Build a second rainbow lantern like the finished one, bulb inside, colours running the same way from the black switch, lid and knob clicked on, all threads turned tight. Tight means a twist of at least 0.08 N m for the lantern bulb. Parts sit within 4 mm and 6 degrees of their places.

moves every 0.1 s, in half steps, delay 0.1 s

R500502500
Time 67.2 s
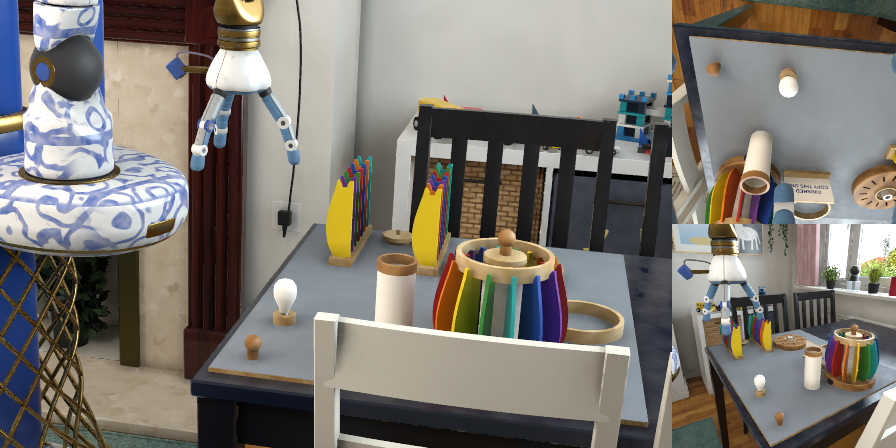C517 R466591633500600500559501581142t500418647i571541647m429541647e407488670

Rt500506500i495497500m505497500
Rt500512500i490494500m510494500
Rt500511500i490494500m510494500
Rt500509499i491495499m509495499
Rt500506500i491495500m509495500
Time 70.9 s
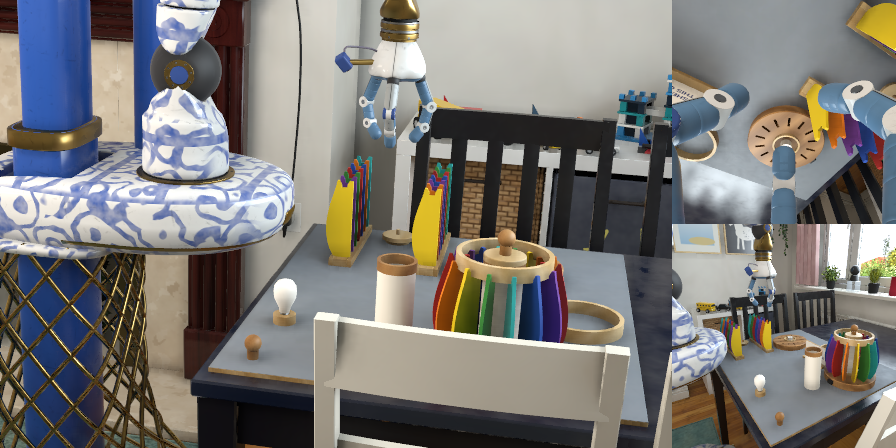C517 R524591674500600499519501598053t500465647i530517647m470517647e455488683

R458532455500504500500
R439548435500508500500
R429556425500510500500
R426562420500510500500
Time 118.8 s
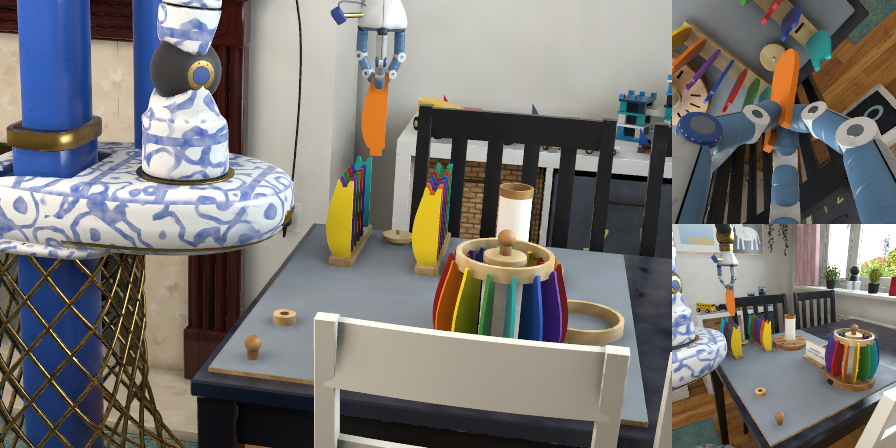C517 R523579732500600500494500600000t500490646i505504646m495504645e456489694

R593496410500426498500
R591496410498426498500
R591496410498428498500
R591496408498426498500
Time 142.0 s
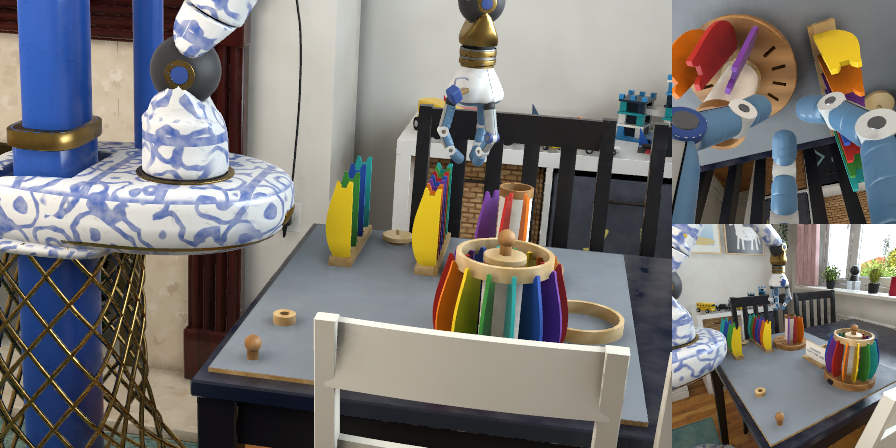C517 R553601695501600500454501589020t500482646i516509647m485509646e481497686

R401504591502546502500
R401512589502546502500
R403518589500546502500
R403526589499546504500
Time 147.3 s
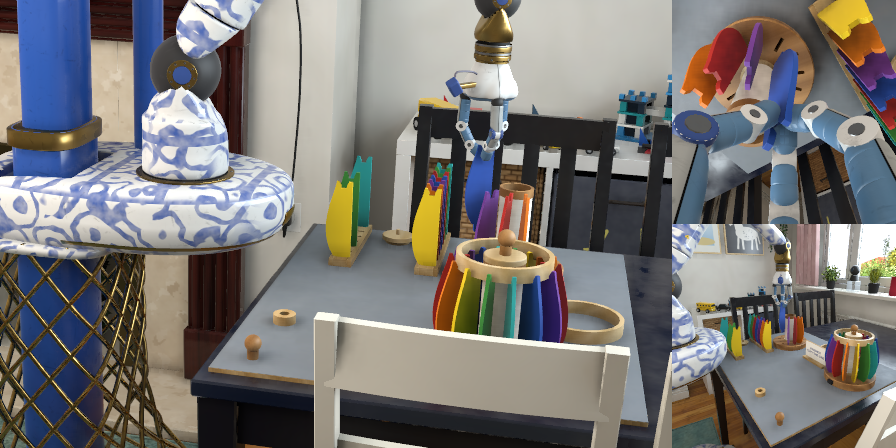C517 R563603691499600500476500597000t500489645i505504645m495503645e491503686

R498538500
hold
hold
hold
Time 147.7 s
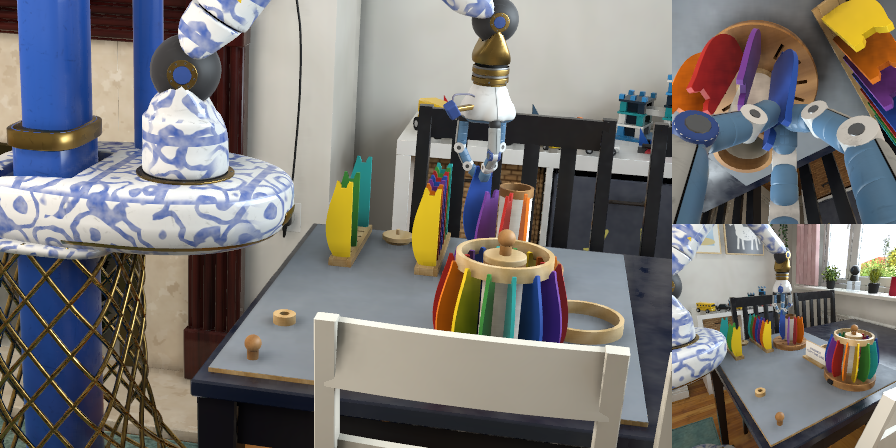C517 R563609691500600500476500597000t500489645i505504645m495503645e494505686

hold
R498514498500498498500
R497526495500496500500
R497528495500496500500
R500522498
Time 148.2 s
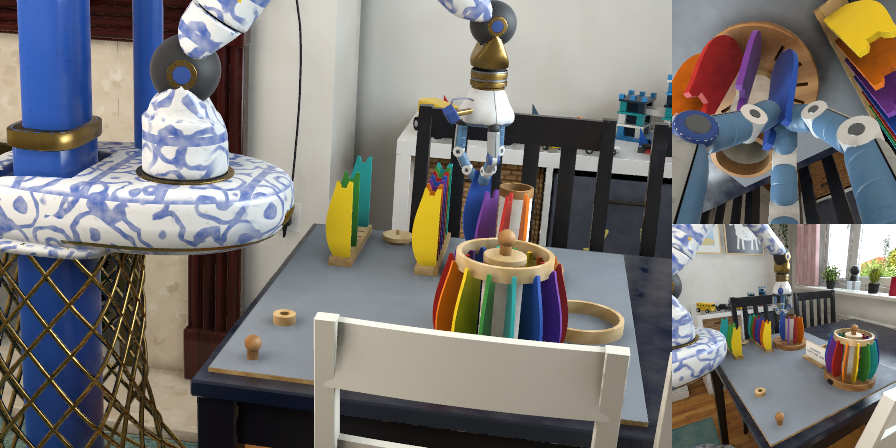C517 R563612691500600500475500597000t500489645i505504645m495503645e494506686

R500518500
R500518500
R500522500
R500524500
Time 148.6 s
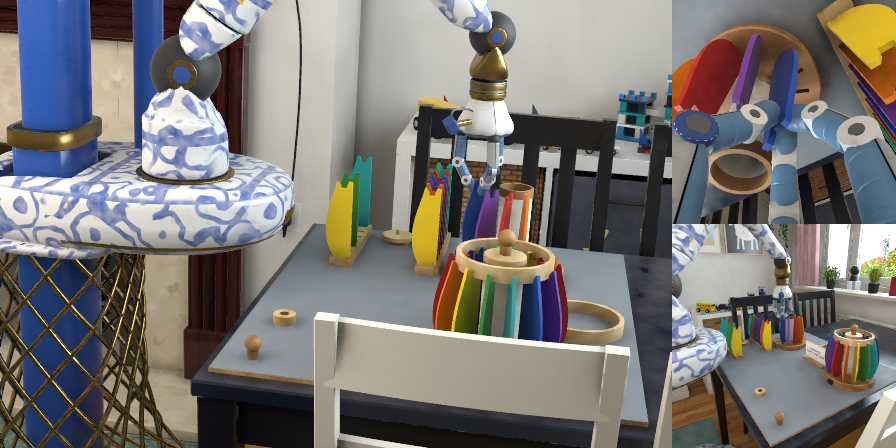C517 R563616691500600500474500597000t500489645i505504645m495503645e496507686

R500518500
hold
R498506500t500528480
hold
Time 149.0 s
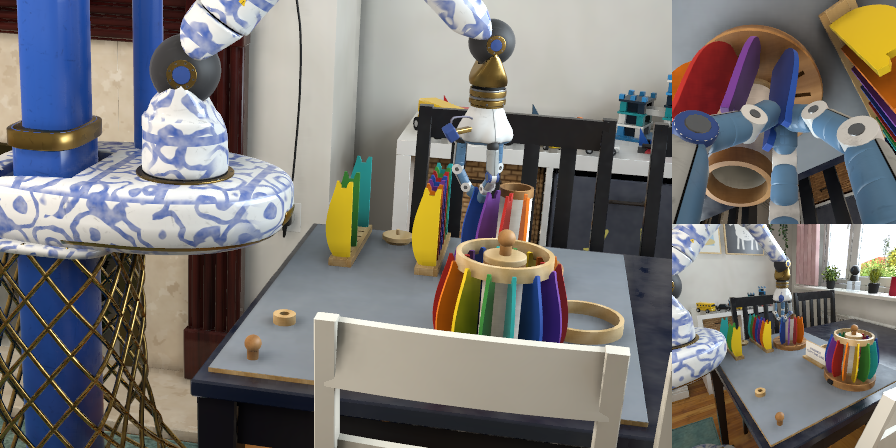C517 R563618691500600500474500597000t500489645i505504645m495503645e497508686

hold
Rt500522486i474484477m527484476
R500506502t500508496i490494494m510494494
Rt500499500i501500500m499500500
R497506504t500499500
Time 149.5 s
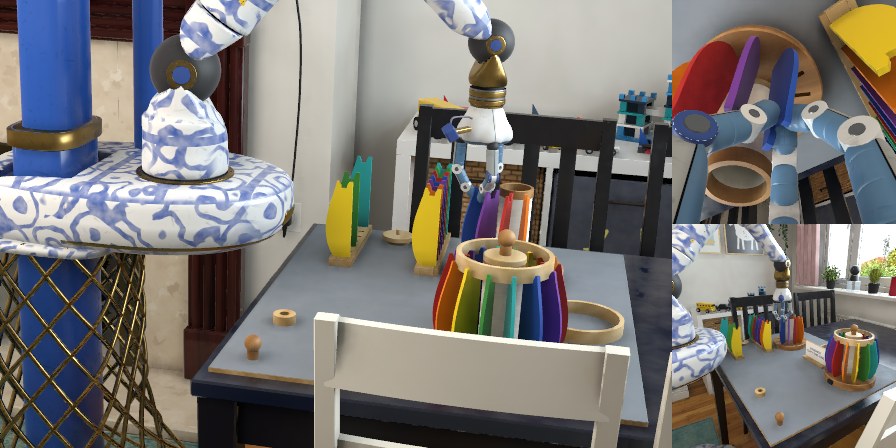C517 R563618691501600500474500597001t500488646i505504645m495504646e497508686

R497504504t500499500i501500500m499501500
R499500504t500499499i501501499m499501499
R500492502t500495500i506503500m495503500
R500482500t500493500i507503500m493504500
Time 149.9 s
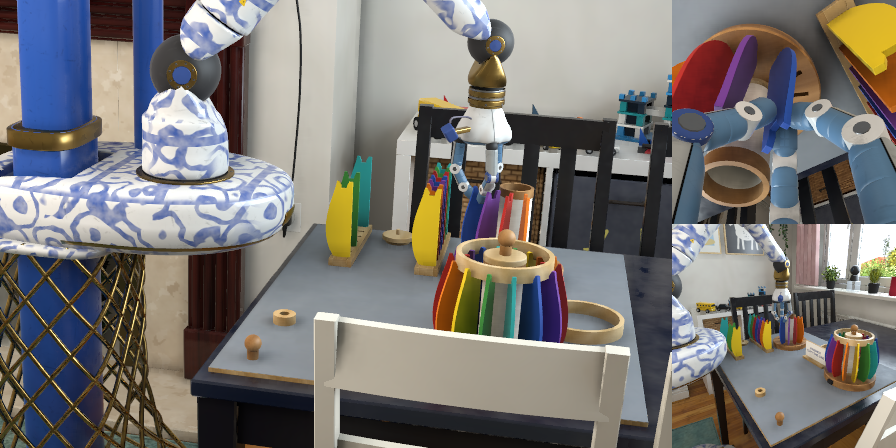C517 R563618692500600500474500597006t500485646i507506645m492505646e497508686

R498456502i507503501m493504501
R495434507t500499500
R476432528500506500500t500502501i503501501
R455446554500514502500
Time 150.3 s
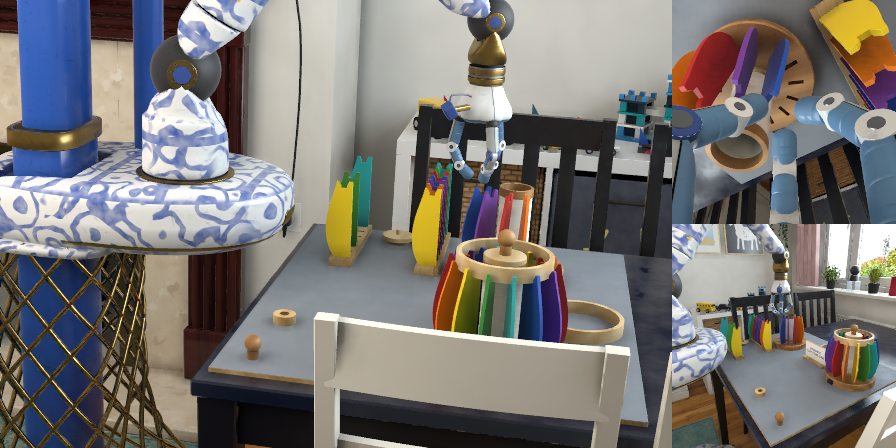C517 R562607693501600500475500597020t500480646i515509646m485509647e493505686

R433466581500518502500m499500500
R420484597500522502500
R413496601500524502500
R413504603502524502500
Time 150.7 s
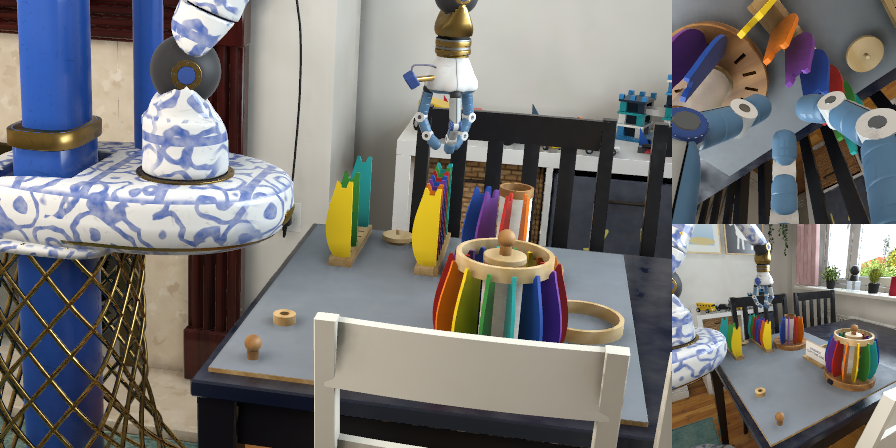C517 R547601710501600499489501599020t500481647i516509646m484509647e481497692

R413512603502522502500
R415520604502522502500
R415526602500524502500e470496537
R418530596500522502500e476498540
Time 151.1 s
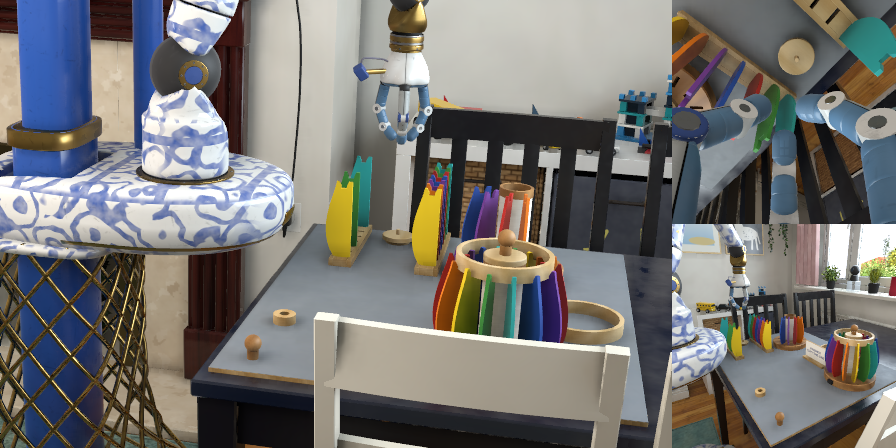C517 R529603732500600500505500600020t500481647i516509646m484509647e473494698

R431526582502518500500
R447522563502514500500
R469514535502508500500
R489506512
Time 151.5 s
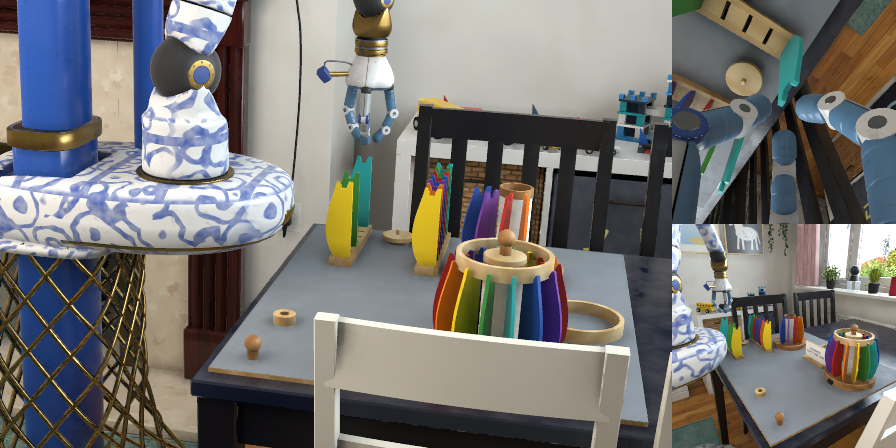C517 R516608748501600500518500598020t500481647i516509646m484509647e469494706

hold
hold
R502518500
R502534498
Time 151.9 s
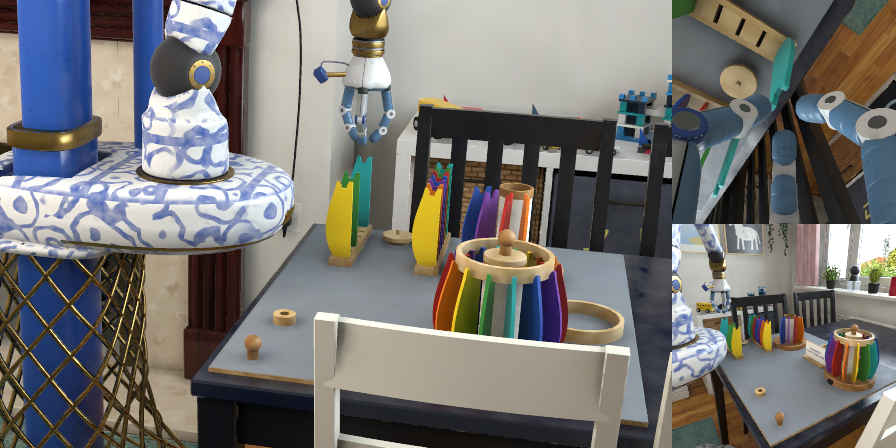C517 R516608748501600500518500598020t500481647i516509646m484509647e469495706

R500542498500500502500
R500542498
R500542498
R500536498
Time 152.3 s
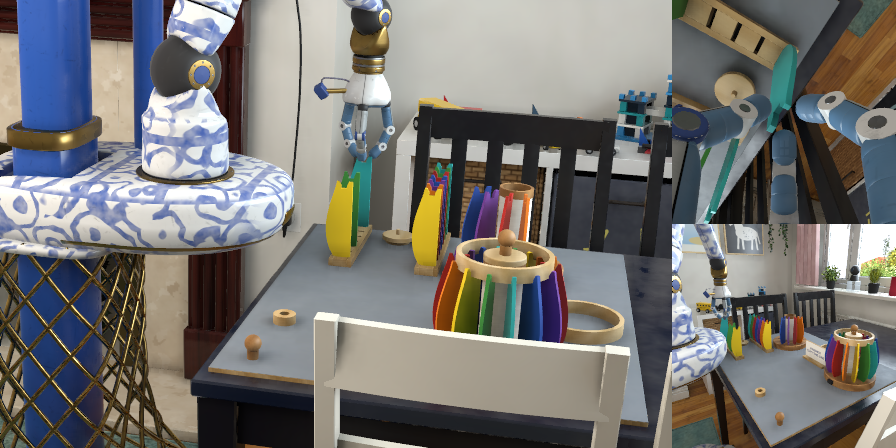C517 R516617748500600500518500598020t500481647i516509646m484509647e473497709

R500522498
hold
R500504500
hold
R500502500t500503500i498499500m502498500
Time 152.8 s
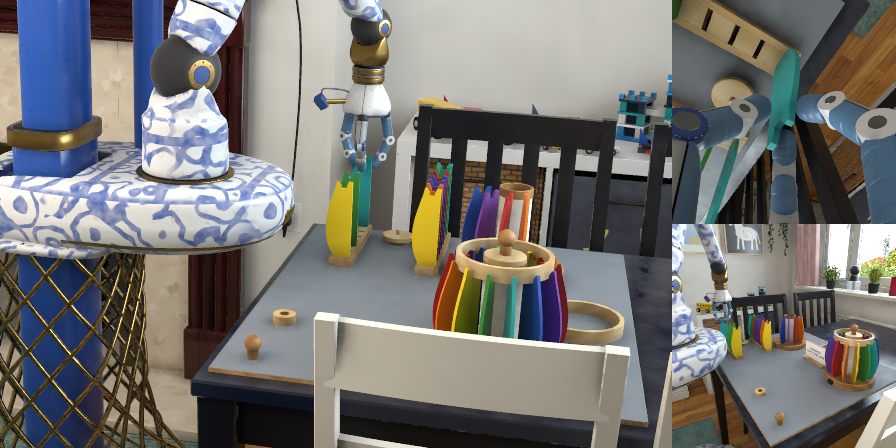C517 R516621748500600500518500598020t500481647i516509646m484509647e476499711

Rt500506500i496498500m504497500
Rm504497500
Rt500506500i496498500m505497500
Rt500506500i496498500m505498500
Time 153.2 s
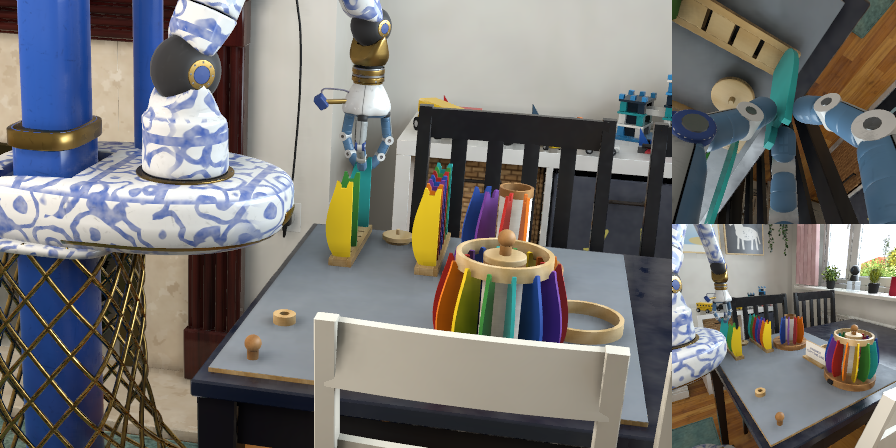C517 R516621748500600500518500598013t500486647i513507647m487507647e476499711

Rt500501500i496497500m503499500
Ri495497500m500500499
Ri495496499
Rt500508496i493495496m508495496
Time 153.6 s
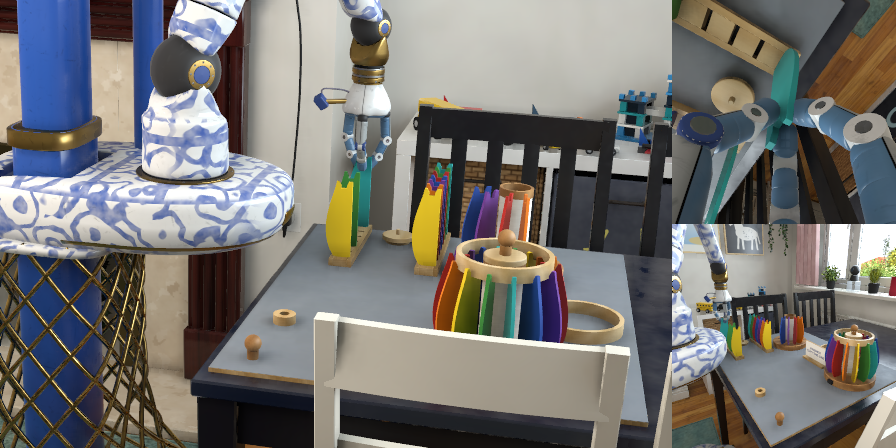C517 R516621748500600500518500598007t500488648i509506647m490507647e476499711

Rt500521489i480487485m522486485
R500496500t500530480i470481472m532480472
R502470498t500532476i468479466m532479468
R507438493m531479469
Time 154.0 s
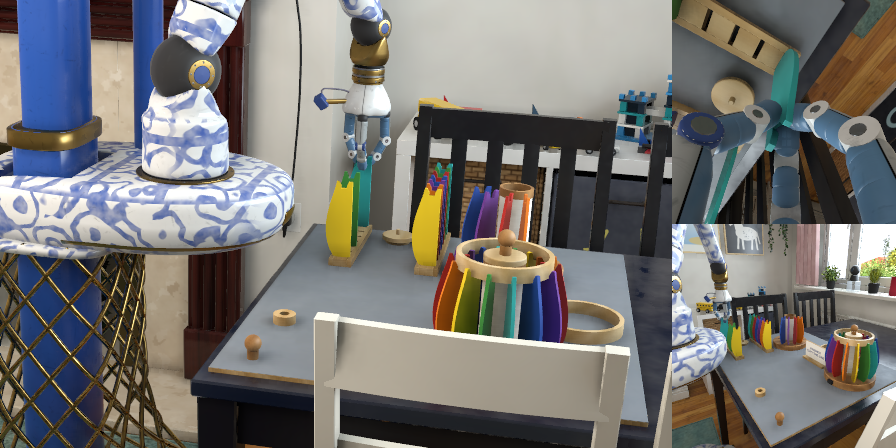C517 R516620748500600500518500598000t500490647i506505646m495505645e475499711

R521412478t500530478i468479466m531479468
R538400461
R551398449
R556402444
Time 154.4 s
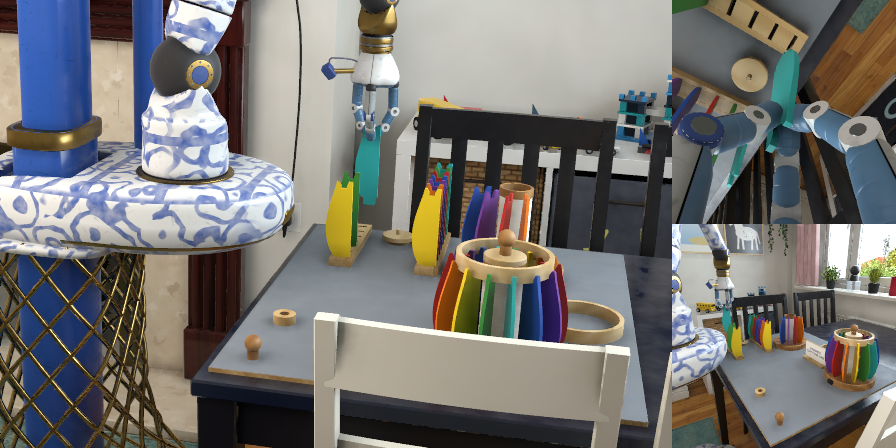C517 R520603744500600500518500598000t500491646i505505645m496505644e468494703

R561412437498502500500
R569424430
R578440422
R584456414500502500500
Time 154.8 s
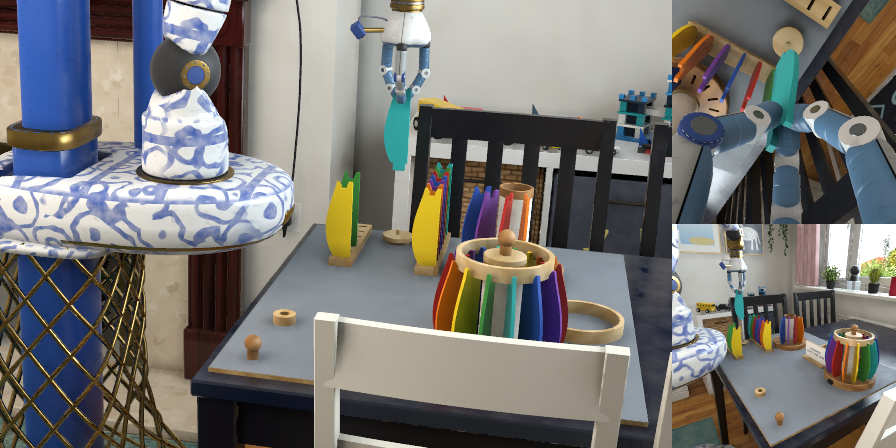C517 R533584731500600500519500598000t500491646i505505645m496505644e466491696

R589472411
R589486409
R587496411
R579500418
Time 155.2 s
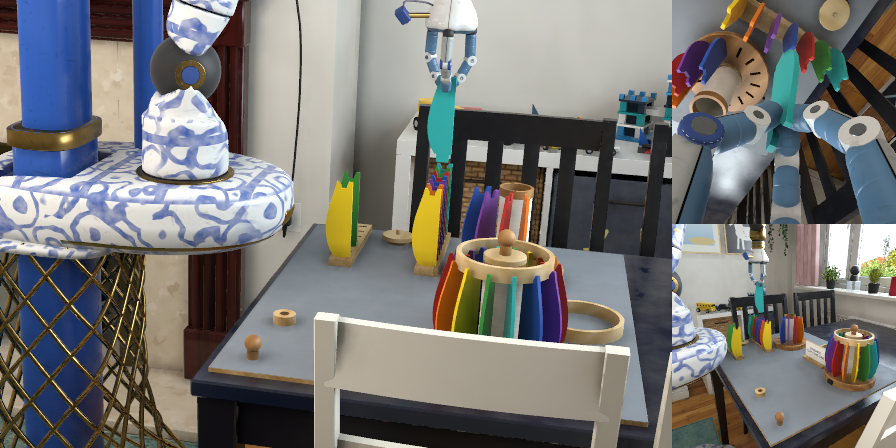C517 R551576712500600500520500598000t500491646i505505645m496505644e475494693

R557514440498502498500
R534532464
R515568485e523514507
R507600495
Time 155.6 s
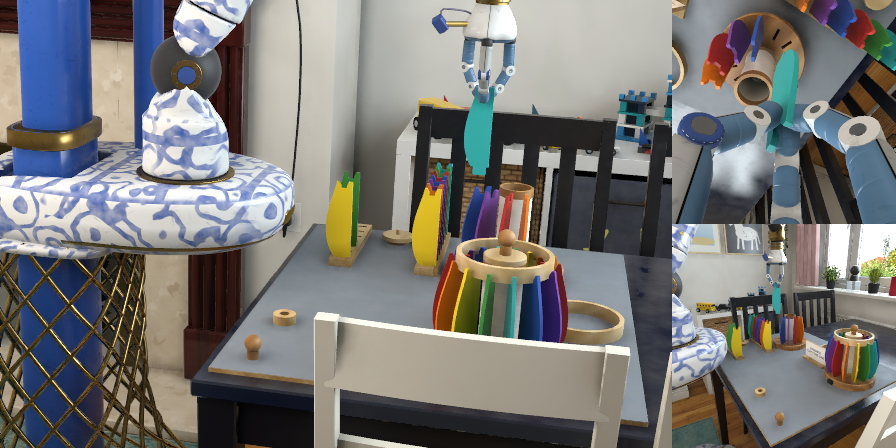C517 R563579699500600500521500598000t500491646i505505645m496505644e484499691

R502612500
R498604500
R498588502
R498568502m531479468
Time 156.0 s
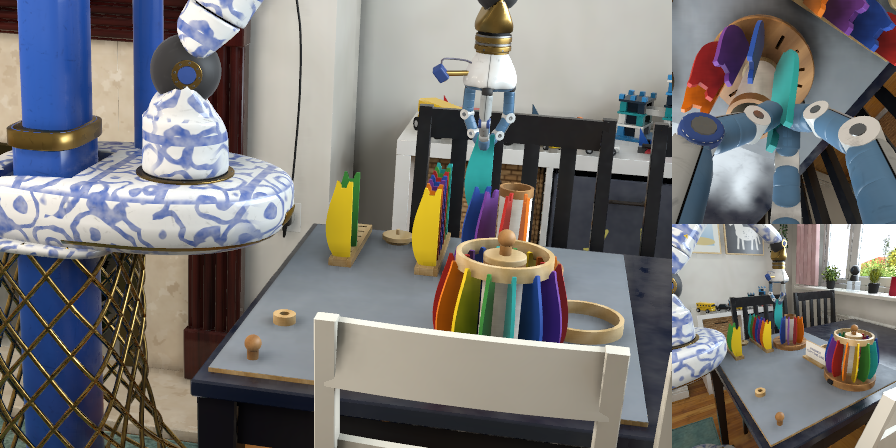C517 R564600698500600500521500598000t500491646i505505645m496505644e491504692

R498538500
hold
R500502500
hold
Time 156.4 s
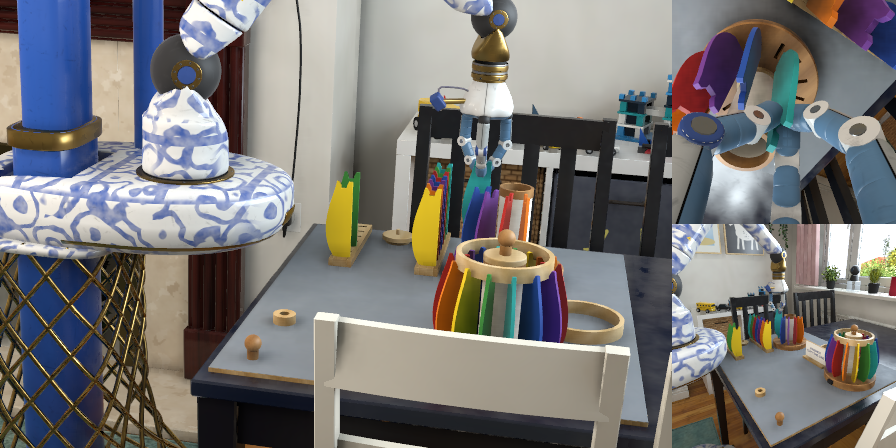C517 R564609698500600500521500598000t500491646i505505645m496505644e494506693

R500504500500502500500
R497516495500506500500
R496528491500508500500
R495528493
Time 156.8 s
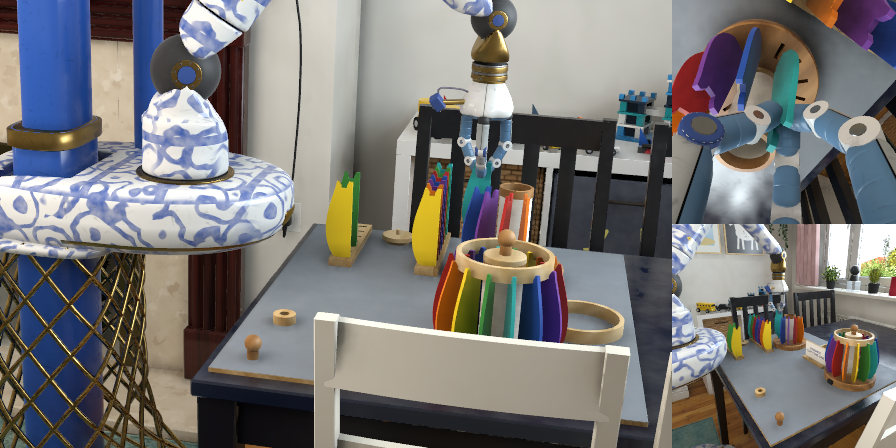C517 R564610698500600500522500597000t500491646i505505645m496505644e494506693

R498522498
R500518500
R500518500
R500522500
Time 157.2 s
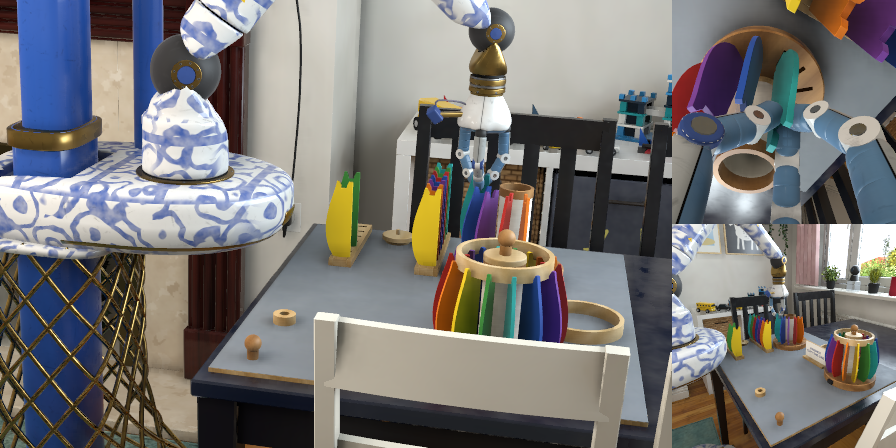C517 R563615697500600500524500597000t500491646i505505645m496505644e496508693

R498524500
R500516500
R500506500
hold
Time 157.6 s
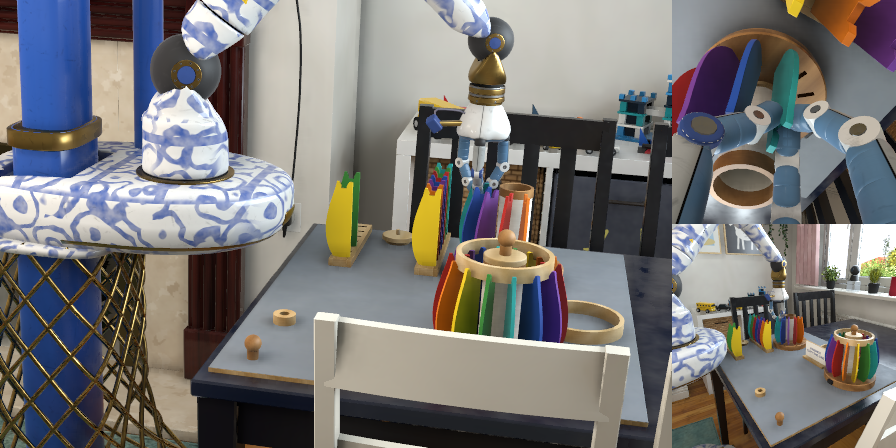C517 R563618697500600500524500597000t500491646i505505645m496505644e497509693

hold
Rt500516491i481488486m518488487
R500506502t500501500i499500500m501500500
R501506504t500499500i501500500m499500500
Rt500499500i501500500m499500500
R502502502t500499499i501500499m499500499
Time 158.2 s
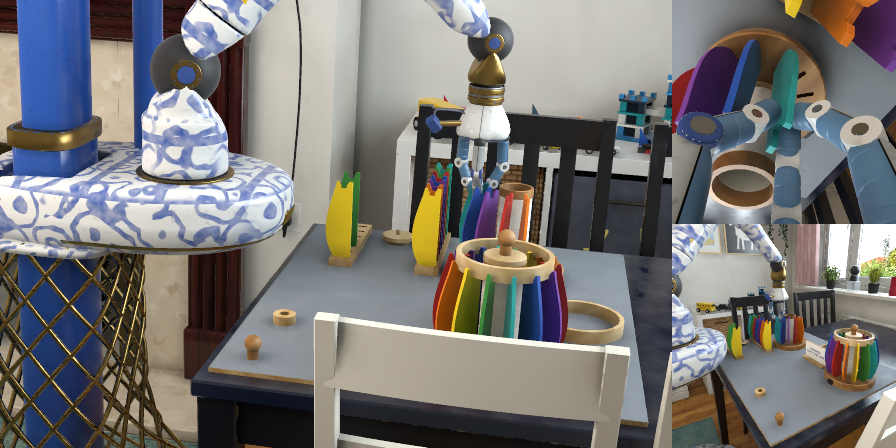C517 R563618698500600500524500597004t500489647i507507647m494507646e498509693

R500498502t500498499i501501499m498501499
R502492502t500493499i506503499m493502500
R500482502t500493499i507502500m492502501
R498458500t500496500i506502501
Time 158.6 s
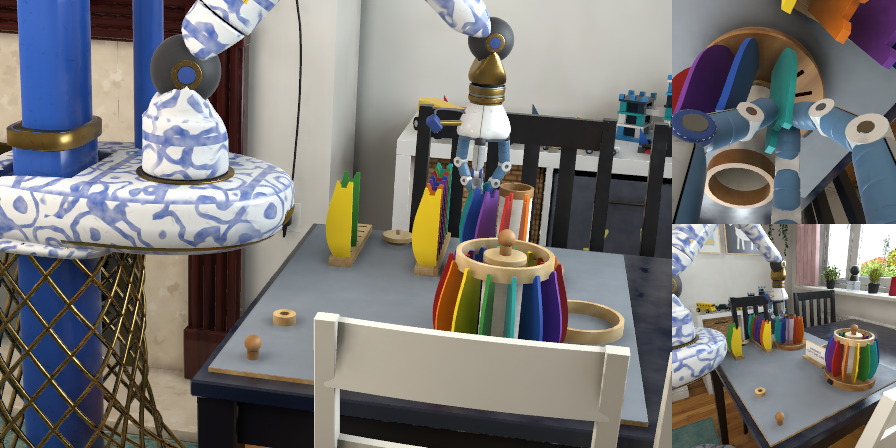C517 R564618698500600500524500597009t500485646i509508645m492508645e497509693

R493436503m496501501
R469432512
R437446522500498502500
R406466533500496502500m499500501
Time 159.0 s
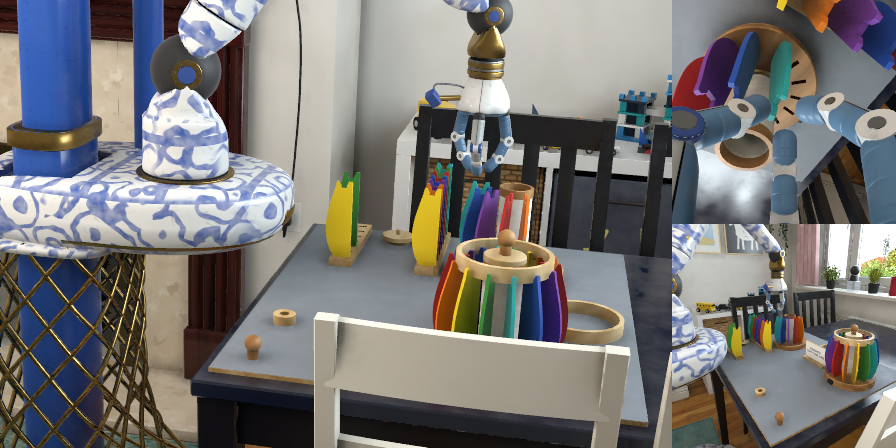C517 R561606699501600500524500597020t500481646i515509646m485509646e491503693

R388488541
R379504546500496502500i501500500
R377514545500496502500
R377522543500496502500
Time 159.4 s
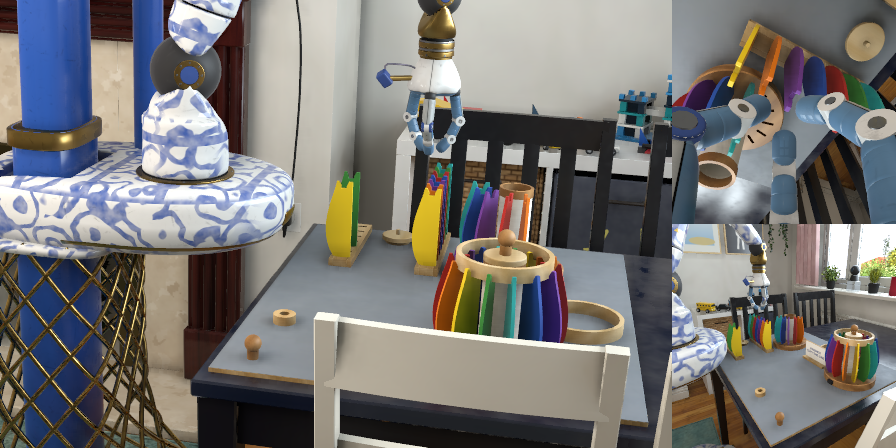C517 R539602707501600500522500598020t500481646i515509646m484509647e473494693

R382528542502496502500
R401528536502496502500
R424524526
R458516514
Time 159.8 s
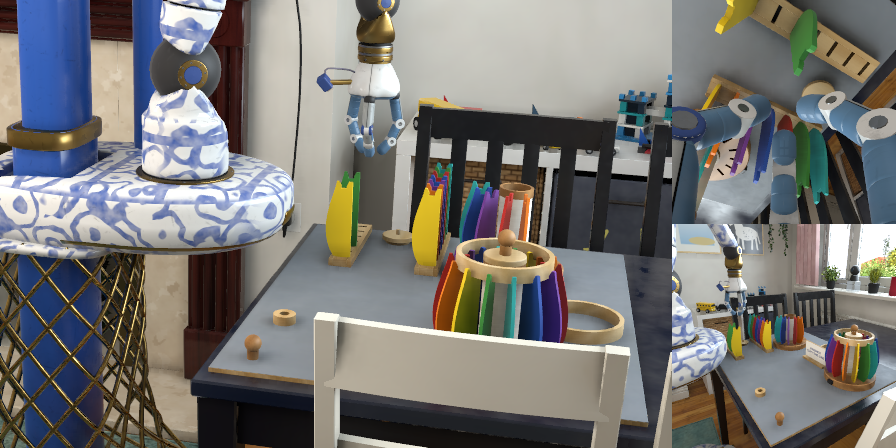C517 R516606716501600500519500598021t500481646i516509646m484509647e460489692

R485506505
hold
hold
R500520500
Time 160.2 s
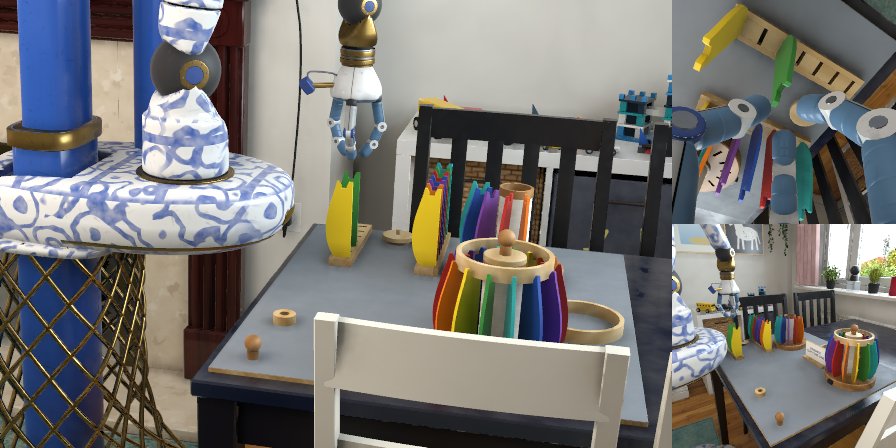C517 R510608718500600500519500598021t500481646i516509646m484509647e458489692

R500536500500498500500
R498542500
R496542499
R498542500
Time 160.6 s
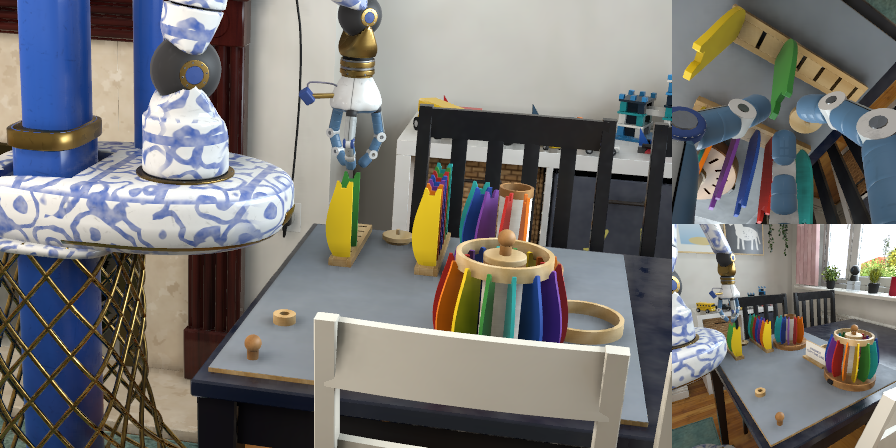C517 R510615718500600500518500598021t500481646i516509646m484509647e464491695

R500538500500498500500
R498524500
hold
hold
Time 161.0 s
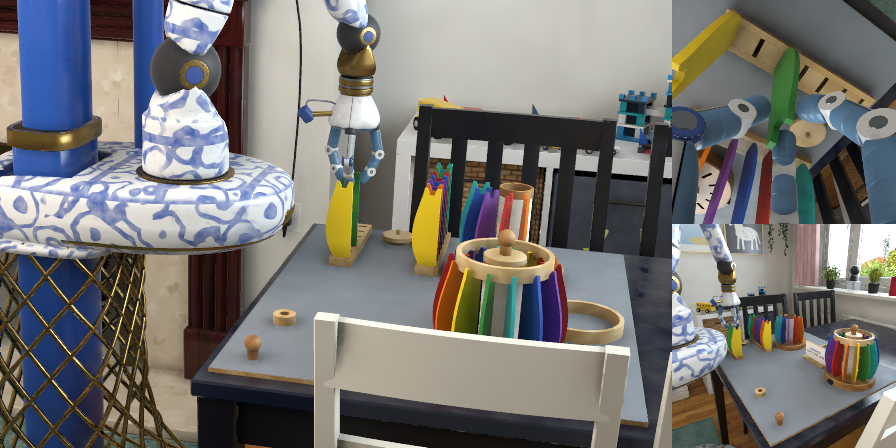C517 R510621718500600500517500599021t500481646i516509646m484509647e468492696

hold
Rt500502501i498499501m503498500
Rt500504501i496498501m505497500
Rt500504500i496497500
Rt500506500i494497500m505497500
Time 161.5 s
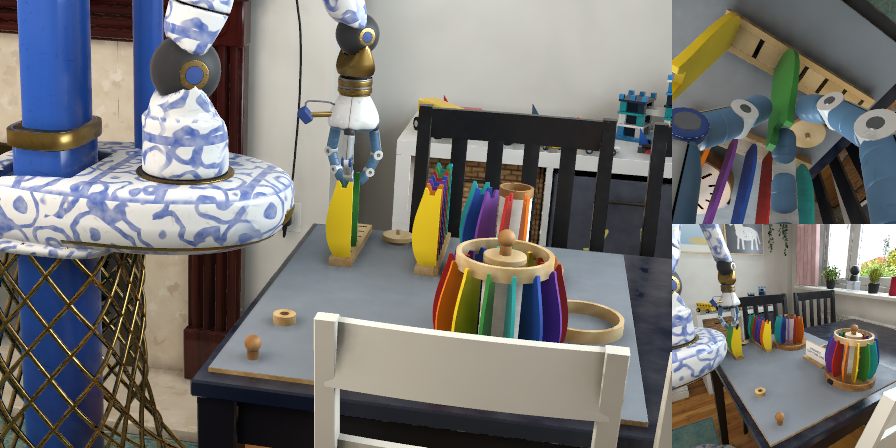C517 R509621718500600500517500599017t500483647i515509647m486508647e468492696

Rt500506500i494497500m505497500
Rt500505500i495497500m505497500
Rt500500499i494496499m501499499
Rt500507496i492494495m508494495
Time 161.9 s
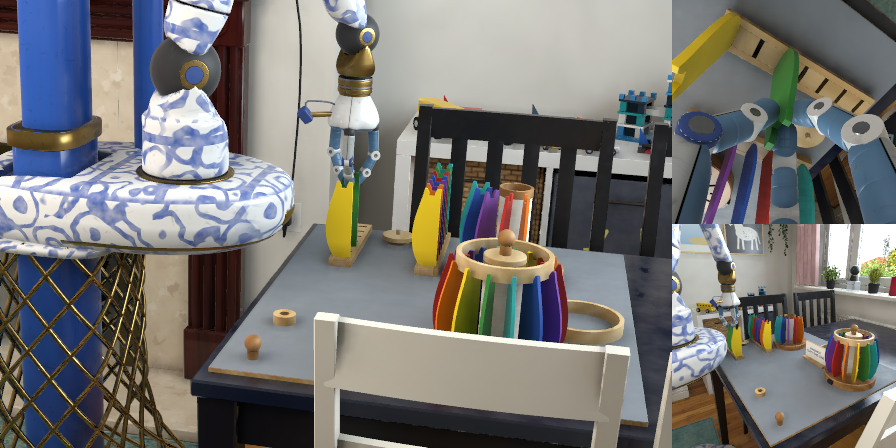C517 R509621718500600500517500599006t500488648i509506648m491506648e468492696

Rt500520488i478486483m522486483
R502498500t500530480i469481470m532480470
R504472499500502500500t500533477i467479466m535479465
R511440498t500531478i467479465
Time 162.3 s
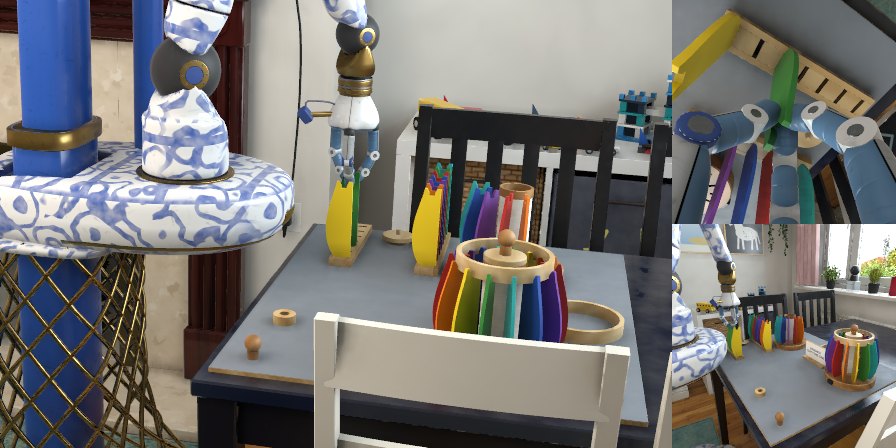C517 R510620718500600500517500599000t500489646i505504646m494504645e468492696

R528414493500506500500m533479466
R549402489500512500500
R562398488500516502500
R568398487500516502500
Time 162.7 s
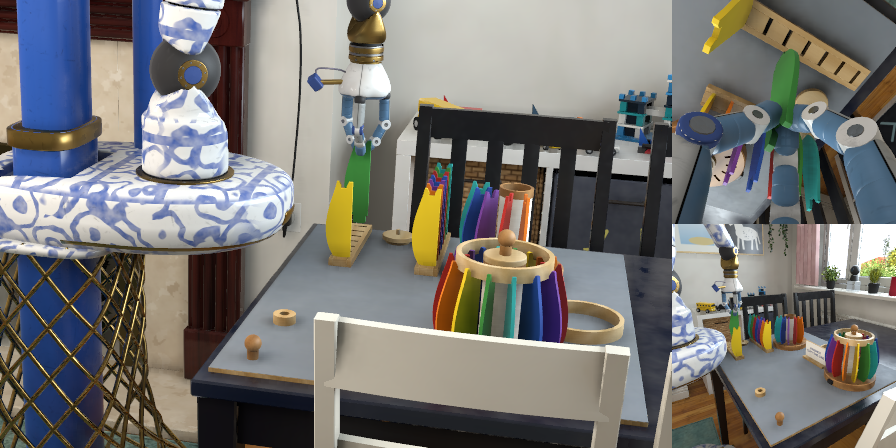C517 R515604716500600500522500598000t500490646i505505646m495505645e458489692

R577404482500518500500
R585414480500520500500
R598434476500524500500
R610456477500526500500e571522520
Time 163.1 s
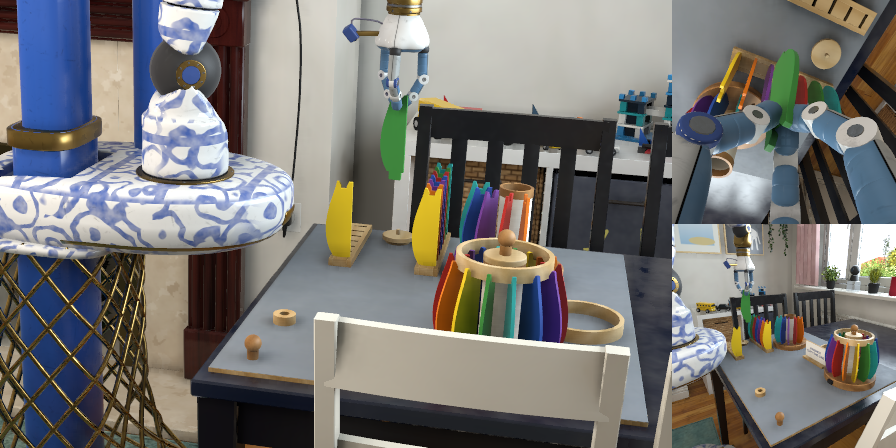C517 R531583713500600500535500594000t500490646i505505646m495505645e459489690

R619478472500528500500
R619494472498528500500
R611516473498526500500
R594538480500522498500
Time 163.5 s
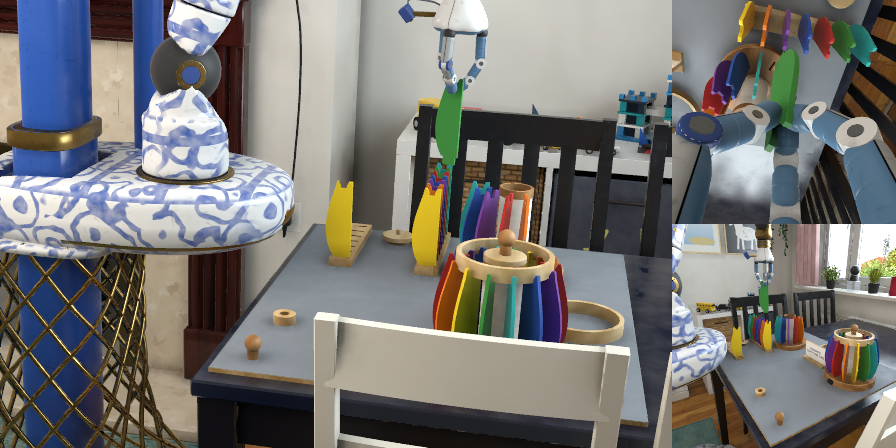C517 R554576708499600500552501585000t500490646i505505646m495505645e477495694

R560574487500514498500
R528604493501508496500
R509612498
R502604498
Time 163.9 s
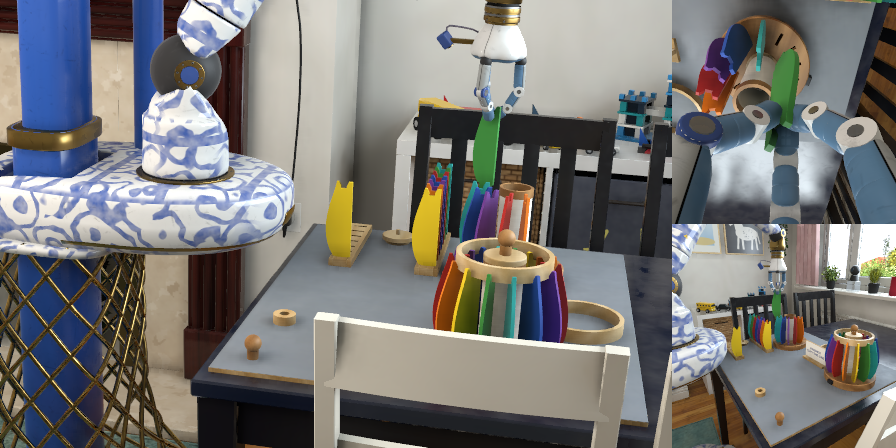C517 R568592705499600500562500579000t500490646i505505646m495505645e492505696

R500586500
R498566500
R498538500
R498516500500500500500
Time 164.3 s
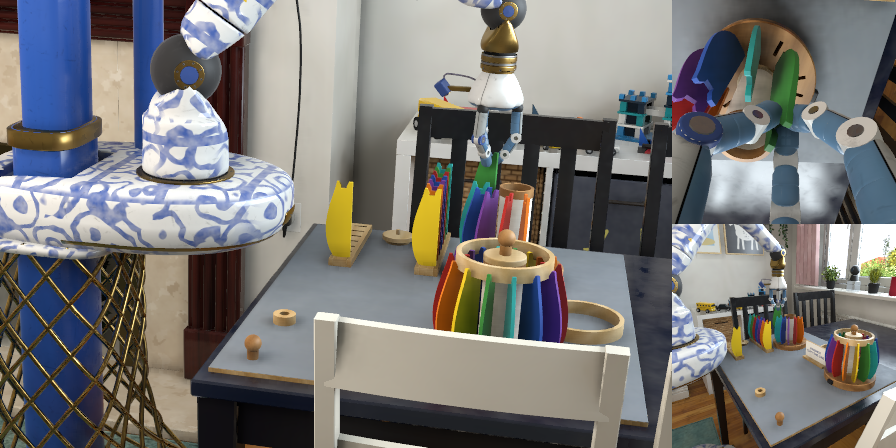C517 R568607705500600500561500579000t500490646i505505646m495505645e496508697

hold
hold
R496514497
R493526495500498500500
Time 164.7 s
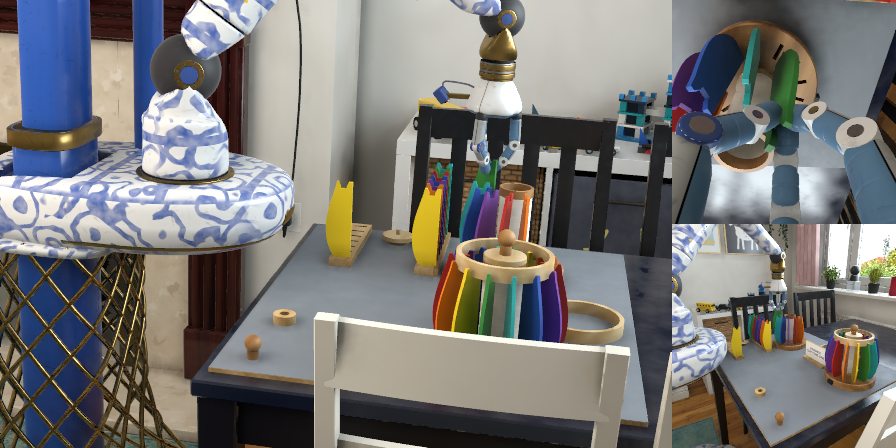C517 R568609705500600500561500579000t500490646i505505646m495505645e497509697

R495528495
R496522497
R498518498
R500518498
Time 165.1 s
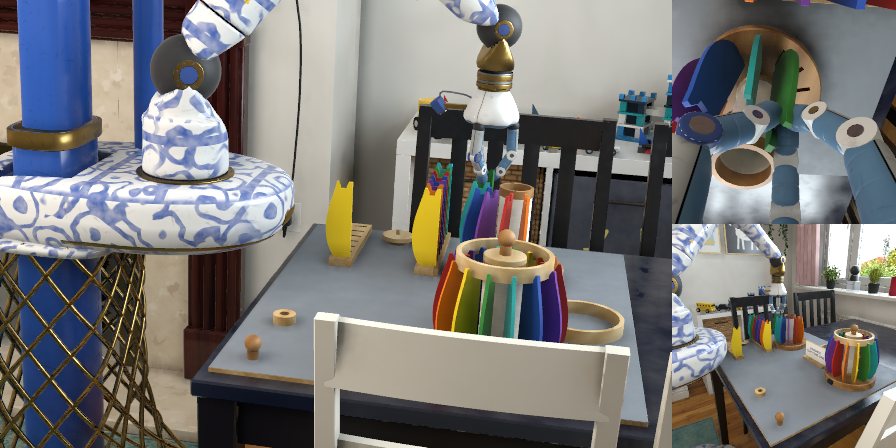C517 R567614704500600500561500580000t500490646i505505646m495505645e498510697

R500522500
R500524500
R500516500
R500508500
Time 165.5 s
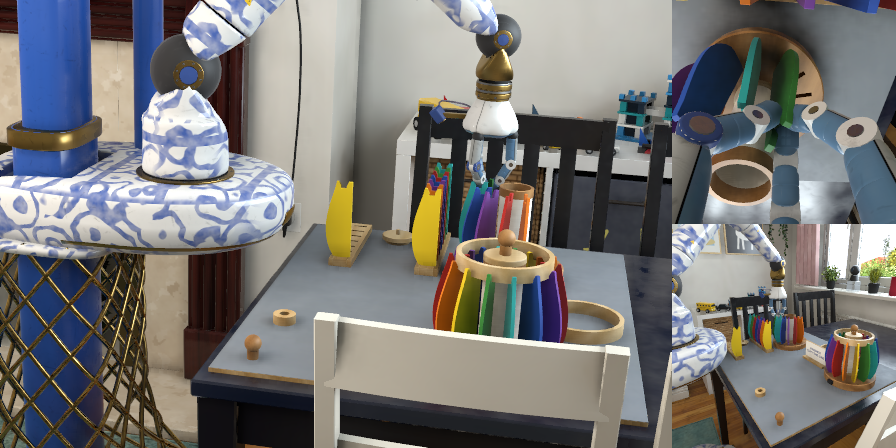C517 R567618704500600500561500579000t500490646i505505646m495505645e499511697

hold
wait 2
Rt500516491i481488486m519488486
R502506500t500501500i499500500m501500500
R502506502t500499500i501500500m499500500
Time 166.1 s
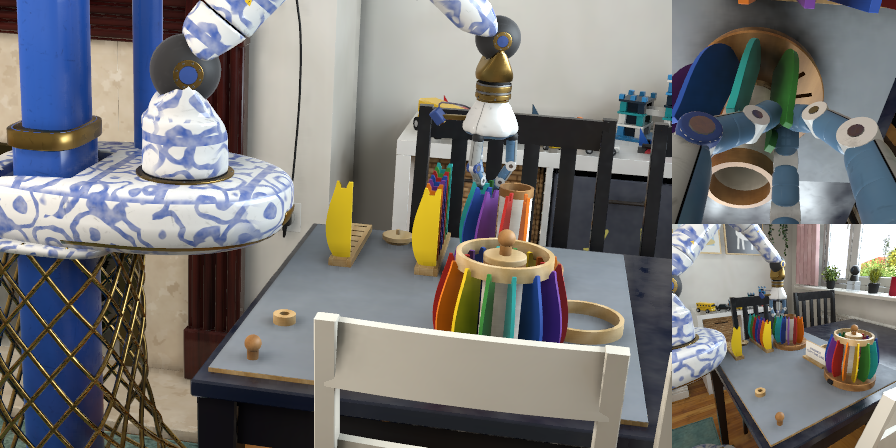C517 R567618704500600500561500579001t500489646i505505646m494505646e500512697

R502508502t500499500i501500500m499500500
R502504502t500499499i501500499m499500499
R502498502t500498499i501501499m499501499
R502492502t500493500i507503500m493503500e492494509
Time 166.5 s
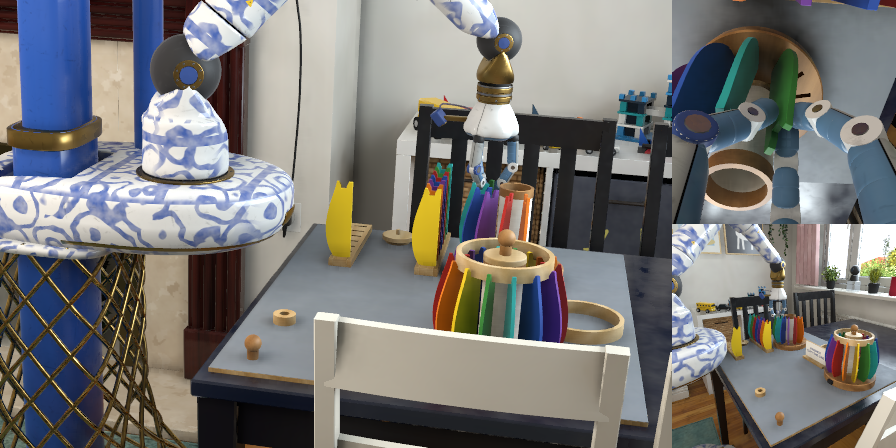C517 R567619704500600500561500579006t500487646i507506646m492506646e500512697

R500482500t500492499i508503500m493503500
R500462500t500496500m493502501
R496444499t500500501
R476436499500494500500t500502501
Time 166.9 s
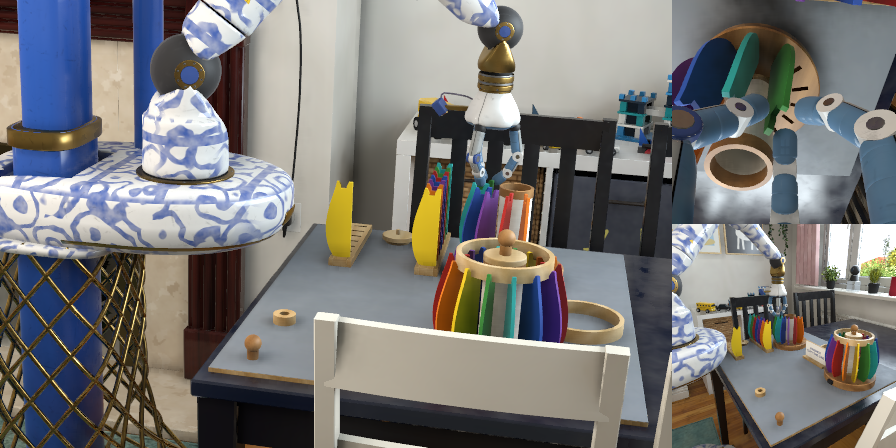C517 R567612704500600500561500579020t500480646i514509646m486509646e498510698

R451442499500488500500
R419460496500482500500
R397482496500478502500
R385496496498476502500
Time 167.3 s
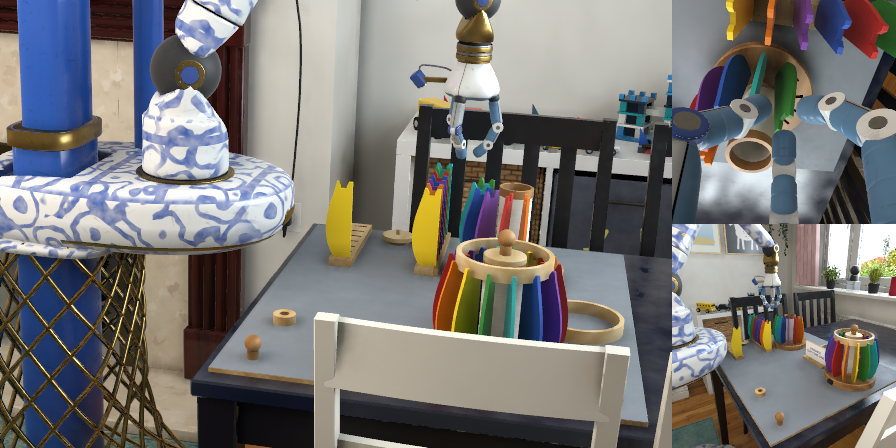C517 R555602704501600501553499585020t500482647i515510646m484509646e487501695

R384504498498474502500
R382512497500474502500
R383518496500474502500
R385524496500474502500
